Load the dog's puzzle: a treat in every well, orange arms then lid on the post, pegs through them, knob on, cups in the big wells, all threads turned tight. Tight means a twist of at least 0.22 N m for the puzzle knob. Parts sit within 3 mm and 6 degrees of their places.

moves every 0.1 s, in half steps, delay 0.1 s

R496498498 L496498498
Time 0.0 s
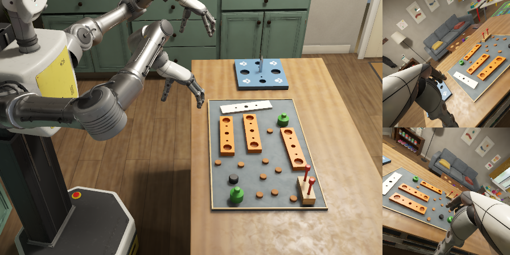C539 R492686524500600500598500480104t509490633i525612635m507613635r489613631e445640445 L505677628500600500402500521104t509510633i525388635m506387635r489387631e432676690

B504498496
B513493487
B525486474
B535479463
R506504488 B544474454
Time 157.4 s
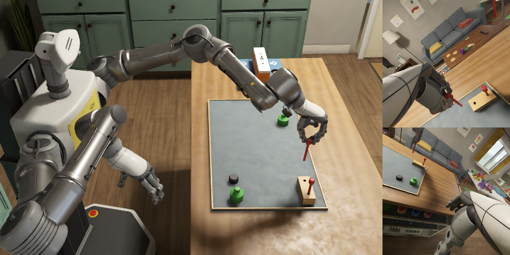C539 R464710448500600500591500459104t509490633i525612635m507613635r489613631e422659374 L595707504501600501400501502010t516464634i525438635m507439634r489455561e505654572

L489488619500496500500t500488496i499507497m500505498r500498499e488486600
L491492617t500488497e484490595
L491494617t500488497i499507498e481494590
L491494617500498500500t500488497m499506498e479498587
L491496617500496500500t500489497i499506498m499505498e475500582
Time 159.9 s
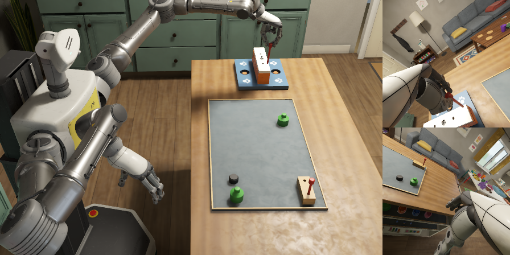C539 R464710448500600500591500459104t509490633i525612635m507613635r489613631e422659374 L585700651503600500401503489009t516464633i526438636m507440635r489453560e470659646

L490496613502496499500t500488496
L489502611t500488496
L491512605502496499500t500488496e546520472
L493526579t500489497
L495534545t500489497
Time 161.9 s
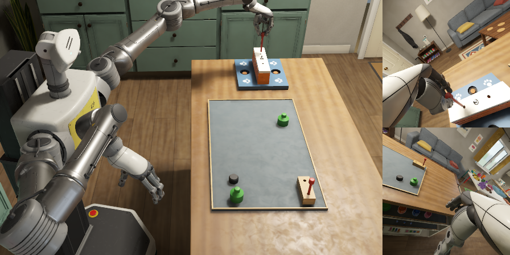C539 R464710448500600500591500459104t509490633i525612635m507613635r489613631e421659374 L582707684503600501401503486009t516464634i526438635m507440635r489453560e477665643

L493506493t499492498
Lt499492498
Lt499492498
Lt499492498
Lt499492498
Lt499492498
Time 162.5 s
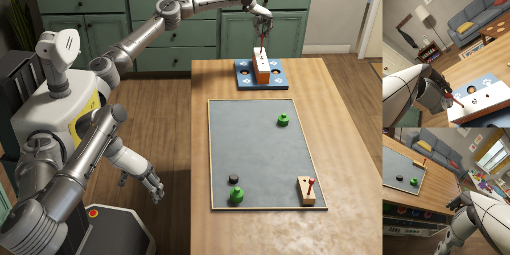C539 R464710448500600500591500459104t509490633i525612635m507613635r489613631e421659374 L582708683503600501401503486009t516464634i526438635m507440635r489453560e475665644

L496498501t499492498
L496500501t499492498
L496502501t499492498
L496502498t499492498
L496504498t499492498
L496506498t499492498
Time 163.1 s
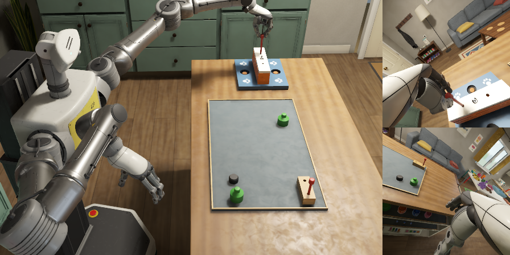C539 R464710448500600500591500459104t509490633i525612635m507613635r489613631e421659374 L582709683503600501401503486009t516464634i526438635m507440635r489453560e475666645

L496510498t499492498
L496510498t499492498
Lt499492498
Lt499492497
L498496497t499492497
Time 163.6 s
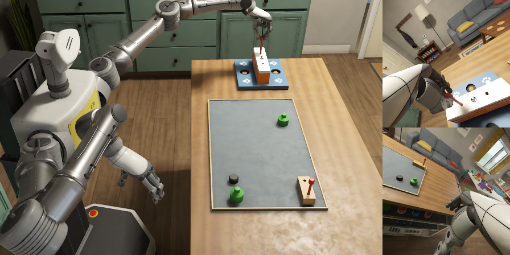C539 R464710448500600500591500459104t509490633i525612635m507613635r489613631e421659374 L582711684503600501401503486009t516464634i526438635m507440635r489453560e475666646

Lt499492497
L498500497t499492498
L499510498498500501500t499492498
L500522500498500504500t499492498
L502530499t499492498
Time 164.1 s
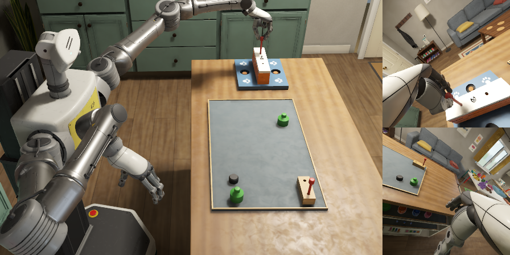C539 R464710448500600500591500459104t509490633i525612635m507613635r489613631e421659374 L582713683503600500401503486009t516464634i526438635m507440635r489453560e476668645

L499534498t499492498
L496534498t499492498
L496536498t499492498
L498536497t500492498
L498536497t500492498e504510499
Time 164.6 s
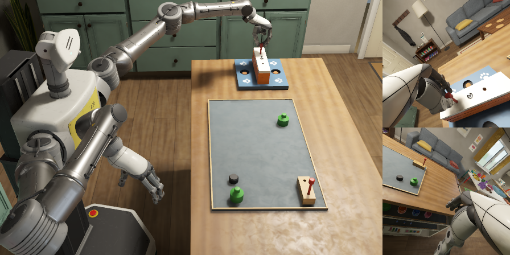C539 R464710448500600500591500459104t509490633i525612635m507613635r489613631e421659374 L582723684501600500401501486009t516464634i526438635m507440635r489453560e476671646

L496532498t500492498e504508499
L496524498t500492498
L496514498t500492498
Lt500492498
Lt500492498
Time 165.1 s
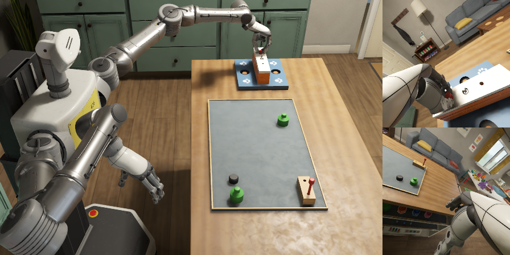C539 R464710448500600500591500459104t509490633i525612635m507613635r489613631e421659374 L582730684501600500401501486009t516464634i526438635m507440635r489453560e476672646

Lt500492498
Lt500492498
Lt500492498
Lt500496499i499502499m500501499
L499498498t500501500i500499500m500499500
hold
Lt500501500m500499500
L496498498t500501500i500499500m500499500
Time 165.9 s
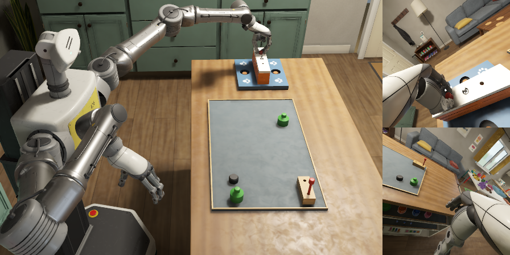C539 R464710448500600500591500459104t509490633i525612635m507613635r489613631e422659374 L582730684501600500401501486012t516466634i526437635m507439635r489453560e476673646

Lt500501500i500498500m500498500
Lt499505500i500494500m500494500r500501501
Lt499508500i500490500m500489500r500502505
L497476495t498511500i500488500m500487500r500503507
L497446490i500491500m500489500r500503507
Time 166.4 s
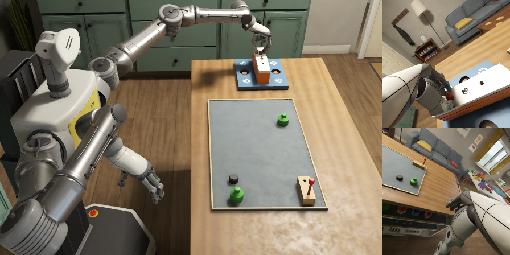C539 R464710448500600500591500459104t509490633i525612635m507613635r489613631e421659374 L582730684501600500401501486026t515472634i526429635m507430635r489455563e476672646

L499428464t499504500r500501506
L500432431t500501500
L503450402t500499500r500500503e476460505
L504472389e481468501
L505488380
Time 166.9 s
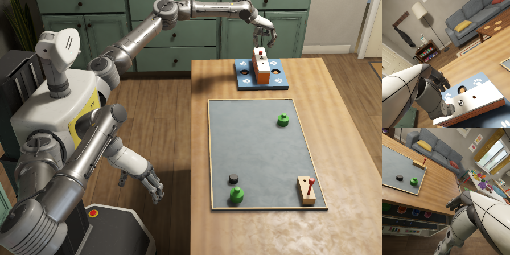C539 R464710448500600500591500459104t509490633i525612635m507613635r489613631e422659374 L583716669502600500401502486039t514477634i526422635m507422635r489457571e470663648

L504496382
L504498379
L504500379
L505500380e521484478
L505498380
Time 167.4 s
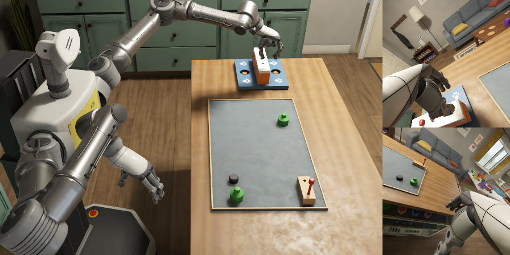C539 R464710448500600500591500459104t509490633i525612635m507613635r489613631e422659374 L585716636502600500401502486039t514477634i526422635m507422635r489457571e471660646

L505498380
L505500380498500501500
L505500380
L504498382e542490455
L504498382e544490451
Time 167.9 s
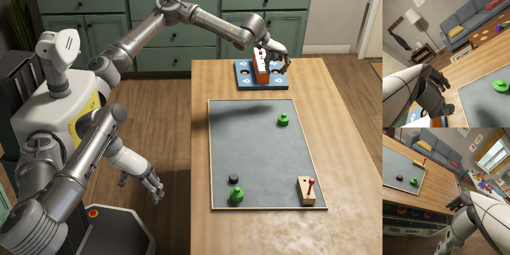C539 R464710448500600500591500459104t509490633i525612635m507613635r489613631e422659374 L587716608501600500401501486039t514477634i526422635m507422635r489457571e479657638

L504498382e545488446
L505500383
L506500382
L506500382
L505498380e547494425
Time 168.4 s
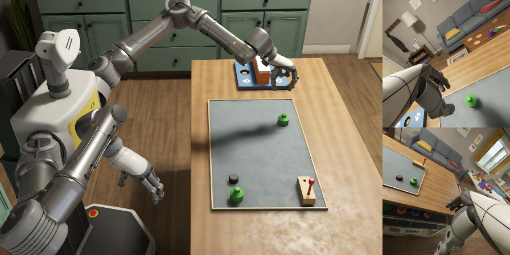C539 R464710448500600500591500459104t509490633i525612635m507613635r489613631e422659374 L589716578501600500401501486039t514477634i526422635m507422635r489457571e490656624

L504500382500500500500e545492419
L505498383
L505498383
L505500383
L505500383e534506404
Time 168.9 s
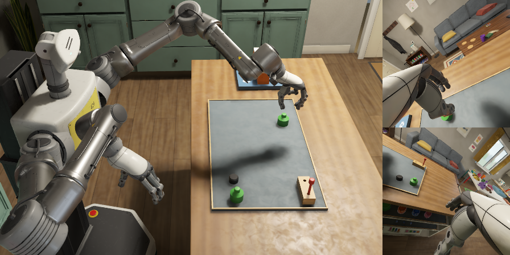C539 R464710448500600500591500459104t509490633i525612635m507613635r489613631e422659374 L591717548500600500401500486039t514477634i526422635m507422635r489457571e500655603

L505500383e531506399
L504498382e527510394
L504500382e523516392
L506500385e517518387
L506500385
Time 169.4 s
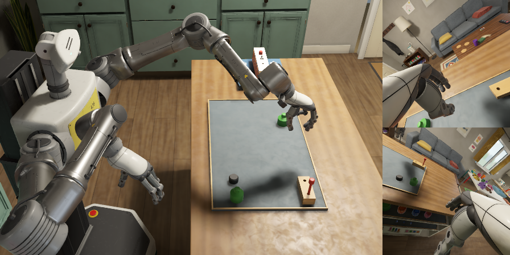C539 R464710448500600500591500459104t509490633i525612635m507613635r489613631e422659374 L593717517500600500401500486039t514477634i526422635m507422635r489457571e506657577

L505498383
L505500383
L504506386
L506512385
L504526406500500500500
